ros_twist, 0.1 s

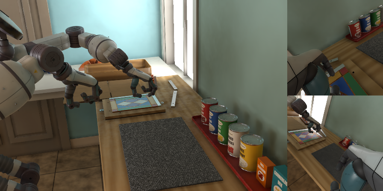R 479 -441 222, -4 17 -98, 96 28 1, 18, tips 24 31 134, 25 86 135, 9 54 92. L 811 -30 57, 2 -17 -98, -97 23 -6, 16, tips 24 -33 134, 26 -83 135, 9 -55 93. Camera 448 -1509 641, 22 91 -35, 97 -26 -6

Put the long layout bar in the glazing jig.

right_twist: {linear: {x: 0.000, y: 0.000, z: 0.000}, angular: {x: 0.00, y: 0.00, z: 0.00}}
right_gripper: {position: 0.019}
right_thumb: {thumb_x: 0.000, thumb_y: 0.000, thumb_z: 0.000}
right_index: {index_x: 0.000, index_y: 0.000, index_z: 0.000}
right_middle: {middle_x: 0.000, middle_y: 0.000, middle_z: 0.000}
left_twist: {linear: {x: 0.270, y: 0.054, z: -0.001}, angular: {x: -0.02, y: 0.09, z: -0.27}}
left_gripper: {position: 0.016}
left_thumb: {thumb_x: 0.000, thumb_y: 0.000, thumb_z: 0.000}
left_index: {index_x: 0.000, index_y: 0.000, index_z: 0.000}
left_middle: {middle_x: 0.000, middle_y: 0.000, middle_z: 0.000}
